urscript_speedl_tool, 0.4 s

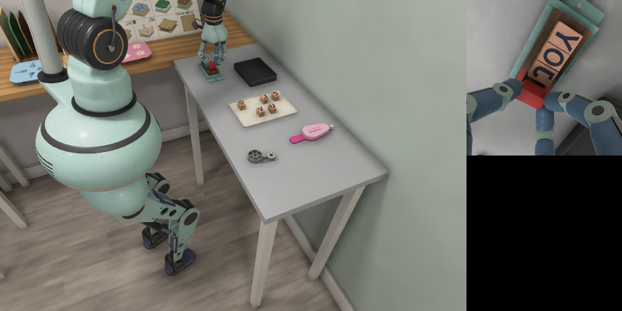R -63 605 1061, 0 100 1, 91 0 41, 16, tips 0 -32 148, 6 5 146, -7 5 146. Base. Camera 1469, 1 73 69, 100 -1 0

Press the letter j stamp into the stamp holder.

speedl(in_tool([0.005, -0.001, 0.025, 0.00, 0.00, 0.00]), a=5)
rq_move(252)
set_thumb([0.000, 0.000, 0.000])
set_index([0.000, 0.000, 0.000])
set_middle([0.000, 0.000, 0.000])
set_base([0.000, 0.000, 0.000])
